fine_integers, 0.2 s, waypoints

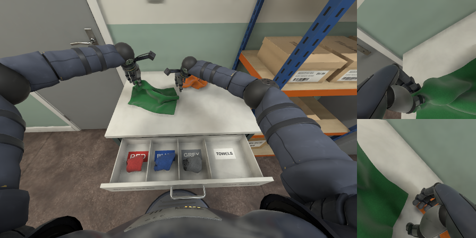R 741 -66 843, 1 0 -100, 98 21 1, 39, tips 14 20 124, 21 74 126, 4 74 125, -13 74 121, -28 77 109. L 702 159 918, 0 0 -100, -98 -20 0, 2, tips 18 -36 125, 21 -54 127, 1 -52 126, -13 -47 122, -28 -49 109. Base. Head -5 52. Camera 125 -7 1309, 61 -5 -79, -9 -100 0
74061,-6558,84261,19733,24354,153,3854,1443,2010,12447,2112,7370,12556,388,7358,12537,-1295,7412,12125,-2790,7676,10890,70228,15878,91809,-24290,19851,-2,160,1753,-3624,12506,2109,-5414,12673,106,-5152,12610,-1254,-4725,12200,-2763,-4874,10939,0,0,0,-876,9069

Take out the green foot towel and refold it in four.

75125,-5140,84137,19589,24362,234,3882,1461,2011,12452,2134,7344,12608,387,7351,12540,-1292,7418,12122,-2781,7682,10887,70238,15912,91781,-24281,19870,-7,0,1982,-7541,10502,1873,-2808,11468,443,-4092,11969,-1254,-4722,12200,-2769,-4867,10939,5,0,-1,-860,9070
